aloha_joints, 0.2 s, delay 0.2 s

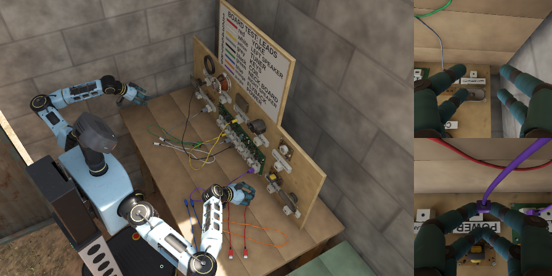R joints 104 91 -113 135 30 -61 -13, 508 -363 79, 80 -20 -56, 25 97 0, 10, tips 19 -12 129, 19 14 131, -19 3 130, -19 -6 130. L joints 64 99 -52 125 84 -54 -68, 496 367 159, 71 -13 -69, 18 98 0, 40, tips 19 28 131, 19 -28 131, -19 -28 131, -19 28 131. Torso joints 554. Base. Camera -159 -811 1318, 45 49 -75, 73 -68 0
[1.119, 1.725, -0.912, 2.178, 1.471, -0.943, -1.187, 0.36, 0.019, 0.028, 0.131, 0.019, -0.028, 0.131, -0.019, -0.028, 0.131, -0.019, 0.028, 0.131, 1.819, 1.582, -1.967, 2.355, 0.519, -1.068, -0.228, 0.09, 0.019, -0.012, 0.129, 0.019, 0.014, 0.131, -0.019, 0.003, 0.130, -0.019, -0.006, 0.130, 0.554, 0.000, 0.000, 0.000]

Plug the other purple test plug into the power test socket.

[1.119, 1.726, -0.912, 2.179, 1.472, -0.943, -1.187, 0.36, 0.019, 0.028, 0.131, 0.019, -0.029, 0.131, -0.019, -0.028, 0.131, -0.019, 0.028, 0.131, 1.782, 1.506, -1.973, 2.192, 0.504, -0.973, -0.221, 0.00, 0.019, 0.011, 0.117, 0.019, -0.026, 0.102, -0.019, -0.032, 0.100, -0.019, 0.029, 0.101, 0.554, 0.000, 0.000, 0.000]
